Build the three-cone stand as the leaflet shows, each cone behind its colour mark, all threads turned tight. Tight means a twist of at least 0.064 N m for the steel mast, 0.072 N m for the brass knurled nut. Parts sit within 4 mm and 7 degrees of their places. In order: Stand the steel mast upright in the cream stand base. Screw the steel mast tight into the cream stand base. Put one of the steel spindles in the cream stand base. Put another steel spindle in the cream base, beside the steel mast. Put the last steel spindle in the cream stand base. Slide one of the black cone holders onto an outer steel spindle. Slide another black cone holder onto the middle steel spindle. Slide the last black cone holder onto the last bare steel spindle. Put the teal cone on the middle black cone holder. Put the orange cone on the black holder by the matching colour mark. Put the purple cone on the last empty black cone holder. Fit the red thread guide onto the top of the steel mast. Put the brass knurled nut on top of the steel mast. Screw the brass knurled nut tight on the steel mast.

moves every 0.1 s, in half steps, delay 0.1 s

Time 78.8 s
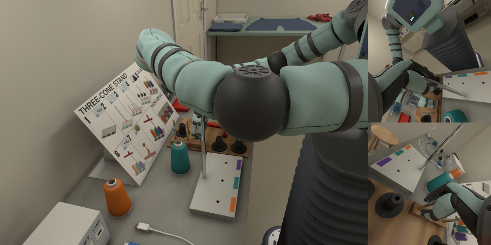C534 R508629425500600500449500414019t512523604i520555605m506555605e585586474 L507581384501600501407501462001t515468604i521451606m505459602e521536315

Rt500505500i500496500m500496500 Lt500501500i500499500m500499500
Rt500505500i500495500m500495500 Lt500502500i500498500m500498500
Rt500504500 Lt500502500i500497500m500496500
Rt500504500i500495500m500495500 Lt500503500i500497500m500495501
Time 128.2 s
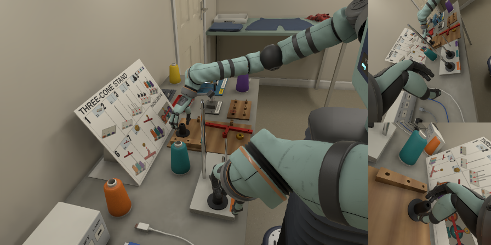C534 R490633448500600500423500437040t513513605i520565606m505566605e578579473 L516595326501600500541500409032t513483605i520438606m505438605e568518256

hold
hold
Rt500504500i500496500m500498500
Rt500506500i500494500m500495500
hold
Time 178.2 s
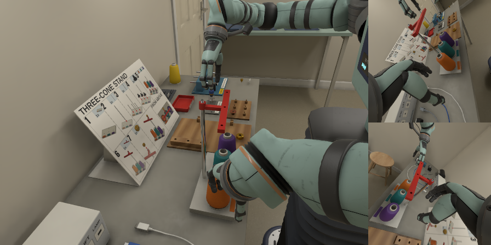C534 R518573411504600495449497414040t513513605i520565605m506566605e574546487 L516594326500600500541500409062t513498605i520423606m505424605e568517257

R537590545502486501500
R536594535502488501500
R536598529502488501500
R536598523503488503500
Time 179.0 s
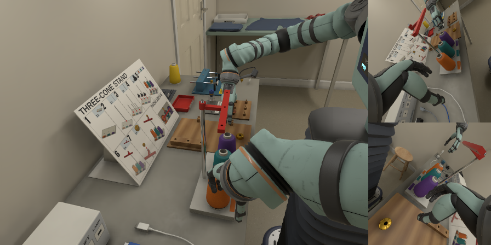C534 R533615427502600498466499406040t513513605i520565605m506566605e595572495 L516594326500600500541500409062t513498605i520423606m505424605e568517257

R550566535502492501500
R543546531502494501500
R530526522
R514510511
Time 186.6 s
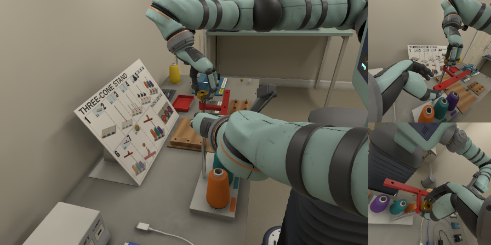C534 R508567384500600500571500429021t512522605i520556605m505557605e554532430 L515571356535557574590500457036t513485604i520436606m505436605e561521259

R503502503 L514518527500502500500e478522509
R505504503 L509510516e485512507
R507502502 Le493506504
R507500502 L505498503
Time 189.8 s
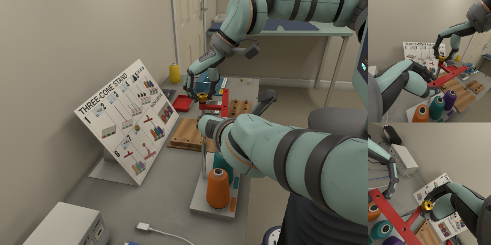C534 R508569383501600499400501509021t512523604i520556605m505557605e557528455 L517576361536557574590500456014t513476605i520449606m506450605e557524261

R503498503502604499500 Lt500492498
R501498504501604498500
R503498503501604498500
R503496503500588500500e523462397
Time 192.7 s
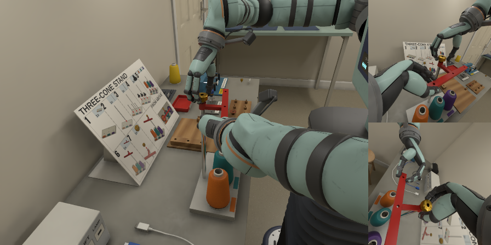C534 R508568384501600500438501422031t513517605i520561605m505561605e559537464 L517576362536557574590500456013t513476605i520450605m506451605e557524260

R502498501500402500500
R502496501500402500500
R502496501499402502500
R504496501499404502500
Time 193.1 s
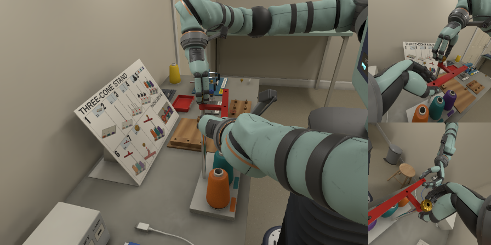C534 R508569384501600500507500400031t513517605i520561605m505561605e557543455 L517576361536557574590500456013t513476605i520450605m506451605e557524260

R504498501501412502500
R504496501501418502500 Lt501492498i499504499m499503499
R504496501502440501500
R504496501502472501500
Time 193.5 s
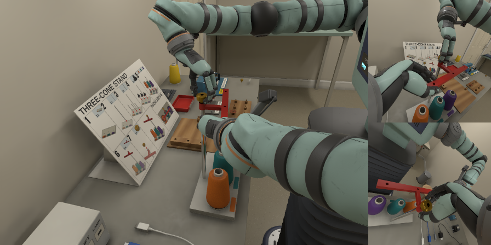C534 R507568384501600498566498425031t513517605i520561605m505561605e554536434 L517576361536557574590500456013t513476605i520450605m505451605e557524260

hold
hold
Lt501493498
R507498502
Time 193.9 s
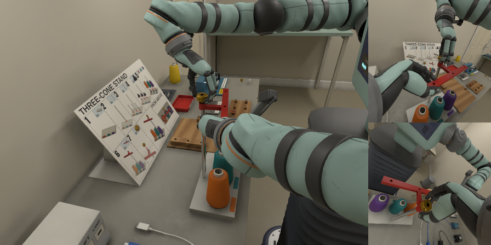C534 R507568384500600499571499429031t513517605i520561605m505561605e555533427 L517576362536557574590500456013t513476605i520449605m505451605e557524260

Rt500503500i500498500m500497500
R504496501500500500500t500505500i500496500m500495500
R505496503t500505500
Rt500505500i500496500m500495500
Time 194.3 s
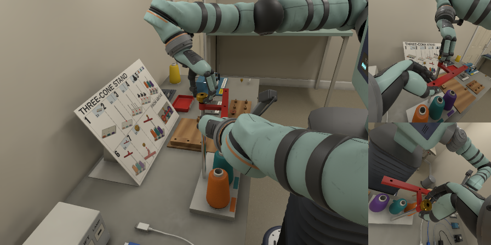C534 R507568384500600499571499429026t513520605i520559605m505558605e555533427 L517576361536557574590500456013t513476605i520450605m505451605e557524260

Rt500502500i500496500m501500500
Rt500503499i499499500m500498499
Rt501507498i499498499m500497498
Rt501511497i499496499m500494498
R505498503500506500500
R505496503500534500500
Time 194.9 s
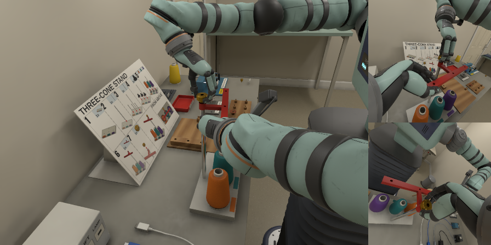C534 R507568384500600500571499429022t513523604i520558605m505557605e555533427 L517576361536557574590500456013t513476604i520449605m505451605e557524260

R505496503500566500500
R506498505500584500500
R506498505500596500500
R507498502498602501500
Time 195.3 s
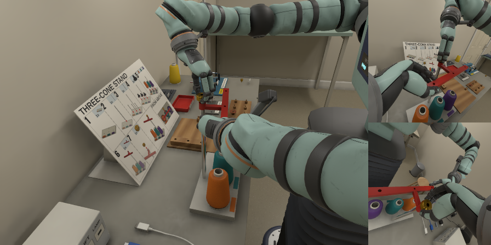C534 R507568384500600501535500406022t512523604i520558605m506557605e555540445 L517576362536557574590500456013t513476604i520450605m505451605e557524260

R504498501498604501500
R504498501498604501500
R504496501498604501500
R504498501498602501500e505456515
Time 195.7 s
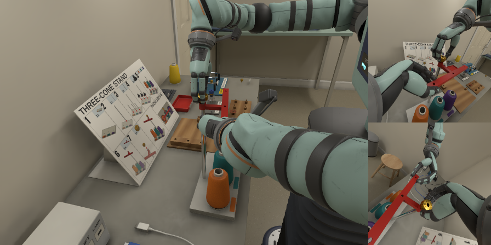C534 R508569384500600501459501409022t512523604i520557605m506557605e559540463 L517576362536557574590500456013t513476604i520450605m505451605e557524260

R504498501500602500500
R504496501500604500500 Lt500493498
R504498499500606500500
R504498499500606500500
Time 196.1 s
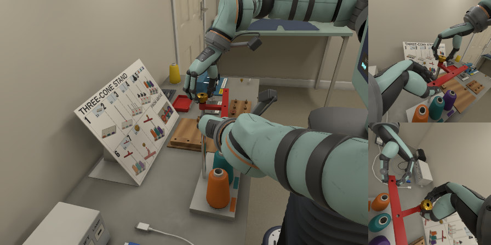C534 R508569384501600500407501464022t512523604i520558605m506557605e559528462 L517576362536557574590500456013t513476604i520450605m505451605e557524260

R504496501500604500500
R502496501502604499500t503509498i499495499m499494498
R502498501502604499500
R502496501502606501500
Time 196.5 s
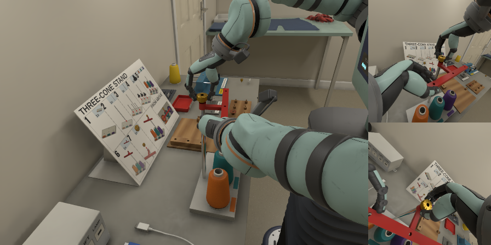C534 R508569384501600499409502540022t513523604i520558605m505556605e558513444 L517576362536557574590500456013t513476604i520450605m505451605e557524260

R502496501502606501500
R502496499502580501500e511502411
R502496499502538499500 Lt500491498i500505499
Lt500490497i499506498m500504498
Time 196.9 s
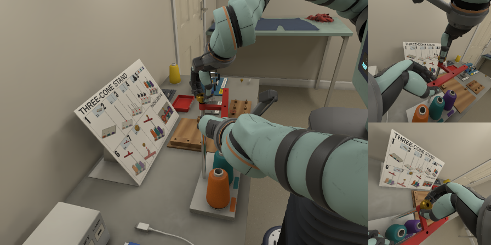C534 R508569384500600499459501591021t514523604i520557605m505556605e560508422 L517576361536557574590500456013t513476604i520450605m505451605e557524261

Rt500510498m500496499 Lt500491498i499505498m500503498
Lt499493499i499504499
Lt500493498m500502499
hold
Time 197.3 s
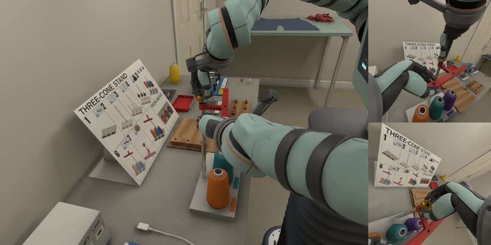C534 R508569384501600500463501593022t514523604i520557605m504556605e560508421 L517576361536557574590500456013t513476604i520450605m505451605e557524260

R501498502
hold
hold
R502498501501494502500t500507498i500497499m501497499
R502498501501486502500t500502500i500499500m500499500
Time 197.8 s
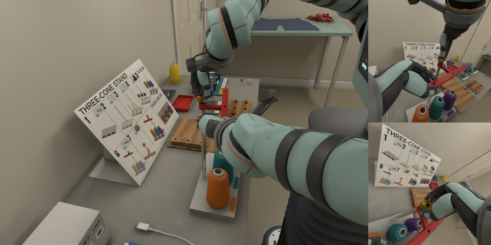C534 R508569384501600500463501593021t513523605i520557605m504556605e560508421 L517576361536557574590500456013t513476604i520449606m505450605e557524260

R502498501500474500500t500499500i500501500m500501500
R501498502500460500500t500499500i500501500
R502498501498436501500t500498500i500502500m500502500e485520569
R503498503498414501500t500498500i500503500m500502500
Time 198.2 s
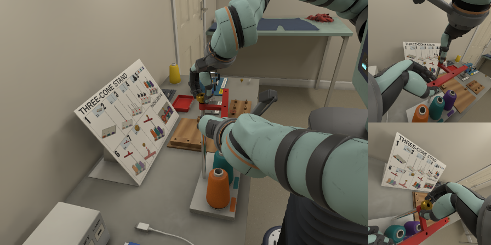C534 R508569384500600500445500584024t513521605i520558605m504557605e559508426 L517576361536557574590500456013t513476604i520450606m505451605e557524260

R503496503500406500500t500497500m500503500
R505496503500404500500i500501500
R505496503498404501500t500498500
R503496503498404501500
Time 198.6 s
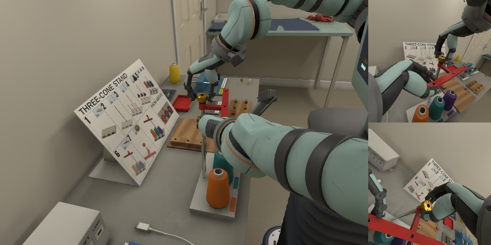C534 R508569384501600500404501529030t513518605i520561605m504560605e557517447 L517576362536557574590500456013t512476604i520450606m505451605e557524260

R502498501500402500500m501500500
R501500502500402500500
R501500504498404501500
R502498501498404499500
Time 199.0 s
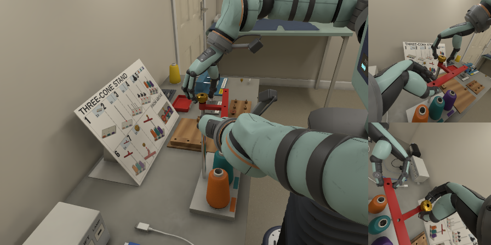C534 R508569384500600501410500457031t513517605i520561605m505561605e559532462 L517576362536557574590500456013t512476604i520450606m505451605e557524260

R502498501500402500500e500552492
R501498502500402500500
R501498502500402500500
R502498501498402501500
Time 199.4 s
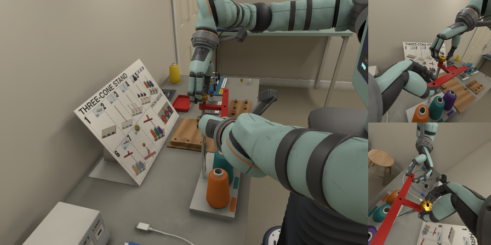C534 R508569384501600500462501408031t513517605i520561605m505561605e559542462 L517576362536557574590500456013t512476604i520450606m505451605e557524260

R502498501499402502500
R504496499501404502500
R504496499501416502500
R504496501501428502500
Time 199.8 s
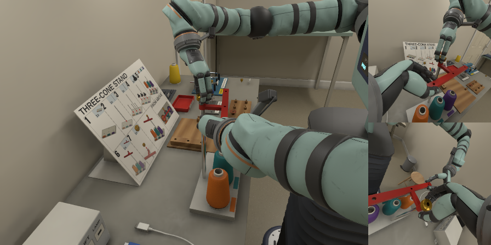C534 R507569384501600499534499406031t513517605i520561605m505561605e555541445 L517576362536557574590500456013t512476604i520450606m505451605e557524260

R504496501502440501500
R505496503502464501500
hold
hold
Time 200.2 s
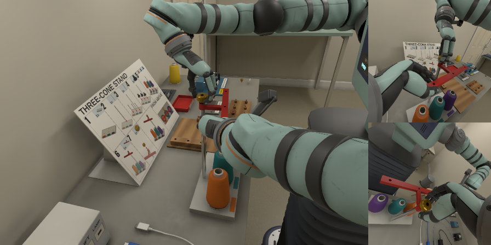C534 R507569384501600499571498429031t513517605i520561605m505561605e555533426 L517576361536557574590500456013t513476604i520450606m505450605e557524260

R506498505 Li499506498m500503499
Li499505498
Lm500502499
R509496502
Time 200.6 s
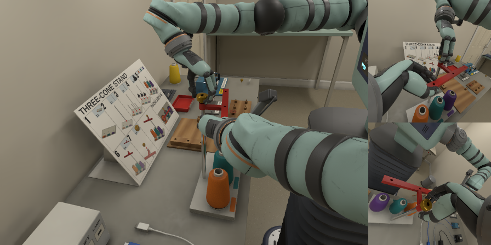C534 R507569384500600499571499429031t513517605i520561605m505561605e555533425 L517576362536557574590500456013t512476604i520450605m505451605e557524260

hold
R507498504
hold
hold
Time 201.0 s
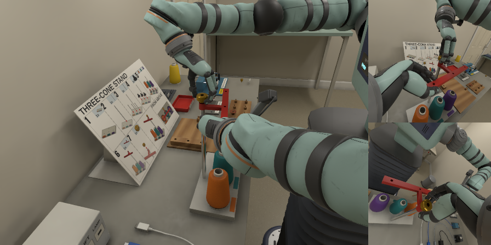C534 R507569384500600500571500429031t513517605i520561605m505561605e555534427 L517576362536557574590500456013t512476604i520450605m505451605e557524260

Rt500504500i500497500m500496500
Rt500506500i500495500m500494500
hold
Rt500505500i500495500m500499500
Rt500503499i500499500m500498499
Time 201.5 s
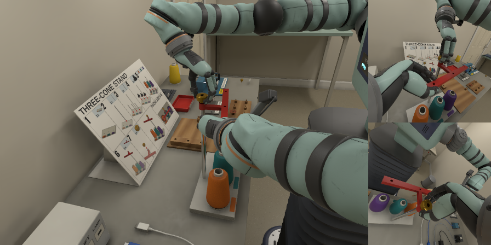C534 R508569384500600500571500429024t513521605i520557605m505558606e555534427 L517576361536557574590500456013t512476604i520450605m505450605e557524260

Rt500507498i500497499m500496498
Rt501511497i499496499m500493498
Rt501509498m500494498
R505496503500508500500i499496499
R505496503500540500500
R505496503500572500500t500509498
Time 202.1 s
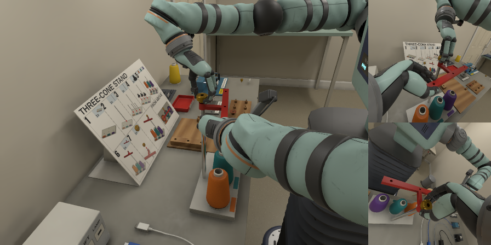C534 R508569384500600500569500428022t513522604i520557605m506557606e555534428 L517576361536557574590500456013t513476604i520450605m505450605e557524260

R506496505498590501500t500510497i500495499 Li499506498m500503499
R505496503498598501500 Lt501494499
R504496501500602500500m499494498 Li499505499
R504496501500604500500 Lt501493499
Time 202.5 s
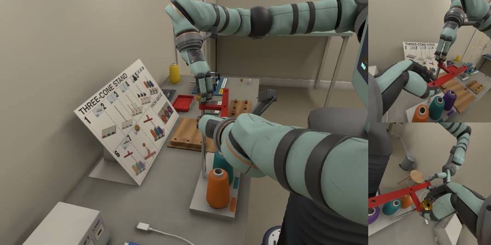C534 R508569384500600500513500401022t512523604i520556605m506557605e556543452 L517576362536557574590500456013t513476604i520450605m505451605e557524260

R505496503498604501500 Lm500502500
R504496501498604501500
R504496501498604501500e503452511
R504496501498604501500
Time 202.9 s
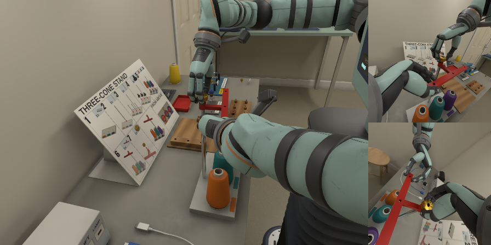C534 R508569384501600501439501421021t512523604i521556605m505557605e559537464 L517576362536557574590500456013t513476605i520450606m506451605e557524260

R504496501500604500500
R504496501500604500500
R504496501501606502500
R504496501502604501500t503509498i498495498
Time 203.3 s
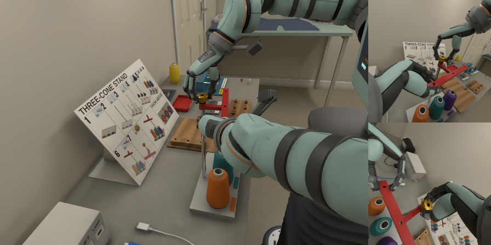C534 R508569384501600499401501487021t512523604i521556605m505557605e558524458 L517576361536557574590500456013t513476605i520450606m506451605e557524260

R502496501502604499500
R502496501502604499500
R502496501502604499500
R502494501502604499500e514486387
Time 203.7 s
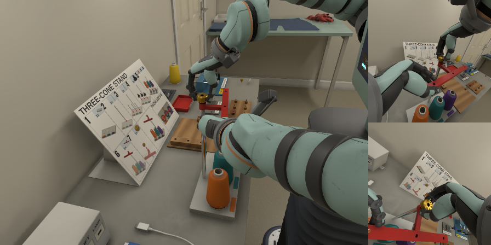C534 R508569384501600499421501561021t514523604i520557605m505556605e558510437 L517576361536557574590500456013t513476605i520450606m506451605e557524260

R502494499502572501500
R504494501502528501500
R505494503501506502500
Rt500510498m501495498
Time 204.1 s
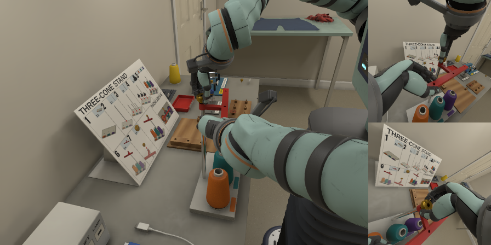C534 R508569384501600500462501593021t514523604i520557605m505556605e560508421 L517576361536557574590500456013t513476605i520450606m506451606e557524261

Rt500509498m501496499
R504496501500494500500t500504499i500498499m500498499
R502496501500490500500t500500499i500501500m499500500
R502496501500480500500t500499500i500501500m499501500
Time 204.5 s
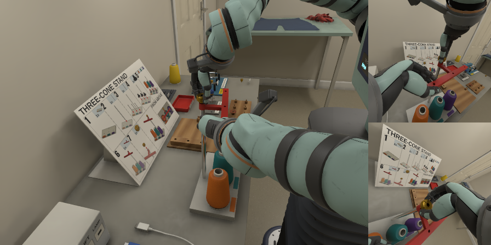C534 R508569384500600500461500592022t514522604i520557605m505556605e560508421 L517576361536557574590500456013t513476605i520450606m506451606e557524260

R502496501500466500500t500498500i500502500m500502500e490512536
R505496503500442500500t500498500i500502500m500502500
R503498503500420500500t500498500i500502500m500502500
R503498503498408501500t500498500m500502500
